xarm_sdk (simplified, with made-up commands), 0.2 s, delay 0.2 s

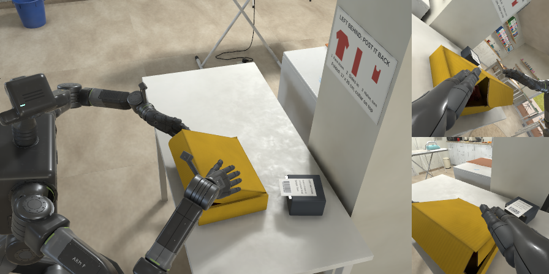R 543 -167 180, -22 54 -81, 94 35 -1, 29, tips 56 104 74, 26 143 97, 4 153 102, -17 144 98, -39 122 86. L 463 135 133, -26 -97 -5, -96 25 10, 29, tips 56 -104 75, 27 -143 97, 4 -153 102, -18 -145 97, -40 -123 85. Base. Camera 311 -1066 1187, 19 73 -66, 97 -25 0
right.set_servo_cartesian([543.2, -167.5, 179.9, -179.0, -35.9, 110.1])
right.set_gripper_position(257)
right.move_thumb(55.7, 104.0, 74.2)
right.move_index(26.2, 142.9, 96.6)
right.move_middle(4.0, 153.0, 102.3)
right.move_ring(-17.5, 144.5, 97.9)
right.move_little(-39.5, 122.2, 85.6)
left.set_servo_cartesian([463.2, 134.8, 132.8, 116.9, -83.9, -41.5])
left.set_gripper_position(259)
left.move_thumb(55.6, -103.8, 74.7)
left.move_index(26.8, -143.0, 96.7)
left.move_middle(4.5, -153.1, 102.2)
left.move_ring(-17.8, -144.7, 97.5)
left.move_little(-40.3, -122.8, 85.5)
base.move(0.0, 0.0, 0.0)

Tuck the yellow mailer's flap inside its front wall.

right.set_servo_cartesian([601.6, -128.8, 149.9, -178.9, -22.2, 113.5])
right.set_gripper_position(252)
right.move_thumb(54.9, 104.0, 74.7)
right.move_middle(4.1, 153.2, 102.2)
right.move_ring(-17.0, 144.6, 98.1)
right.move_little(-39.6, 122.3, 85.5)
left.set_servo_cartesian([463.0, 135.0, 132.8, 117.0, -83.9, -41.6])
left.set_gripper_position(257)
left.move_thumb(55.8, -104.2, 74.8)
left.move_middle(4.5, -152.8, 102.9)
left.move_ring(-17.8, -144.6, 97.6)
left.move_little(-40.1, -122.0, 85.9)
base.move(0.1, 0.0, 0.0)
